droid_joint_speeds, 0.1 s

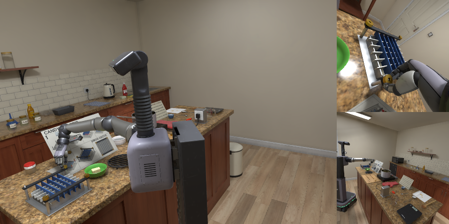R joints 99 58 67 47 -39 -85 -97, 524 -380 92, 1 0 -100, 19 98 0, 9, tips 12 24 104, 13 55 105, 5 37 61, -8 34 53. Torso joints 824. Base. Camera 26 824 657, -8 -96 -26, -99 10 -8

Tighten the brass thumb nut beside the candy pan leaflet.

[0.03, 0.04, 0.00, 0.04, 0.00, 0.03, 0.08, 1.00, -0.002, 0.012, -0.001, 0.000, 0.000, 0.000, 0.000, 0.001, -0.012, 0.000, 0.001, -0.014, 0.000, 0.000, 0.000, 0.00]
